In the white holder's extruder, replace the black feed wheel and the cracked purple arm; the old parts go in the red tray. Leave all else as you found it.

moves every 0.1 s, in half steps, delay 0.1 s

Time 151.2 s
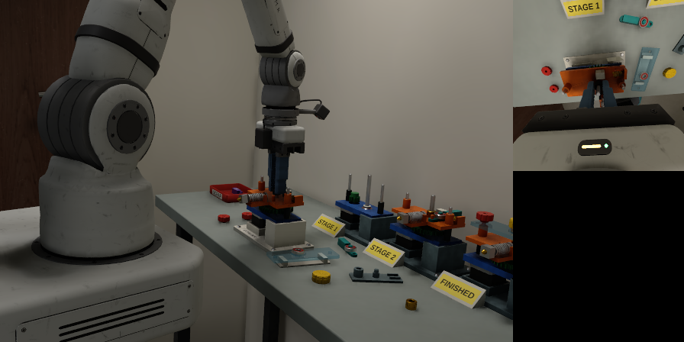C512 R513562512502600501546500411015e477433463

R499500499
hold
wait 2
R500494500
R500486500
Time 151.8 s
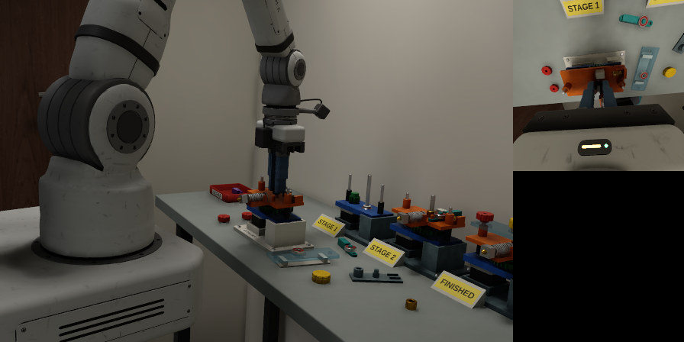C512 R513562512502600501546500411015e477433463

R500480500
R499478499
R497476500
R499474501
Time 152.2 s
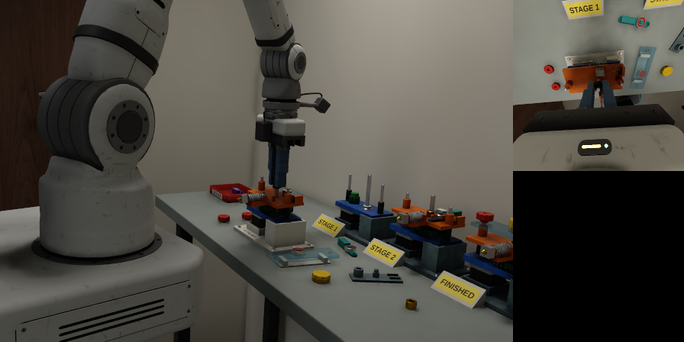C512 R513559512502600501546500411015e476431461

R500472500
R500474500
R500478500
R497484506
